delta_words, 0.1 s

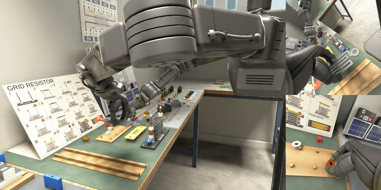R -83 354 983, -24 94 -24, -70 0 72, 8, tips 13 23 104, 13 51 106, 5 37 61, -9 34 54, -18 33 50. L -80 220 622, -4 100 2, -47 0 -88, 34, tips 12 -15 104, 20 -62 105, 5 -63 105, -8 -36 47, -17 -32 45. Base. Camera 378, 0 22 98, 100 2 0

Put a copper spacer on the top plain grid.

R right 7 up 23 near 14 ccw 3 close 8t501513496i502486495m500500497r500500498l501500498 L up 1 close 15t503475493i499513497m499513496r500501500l500499500 B500500500
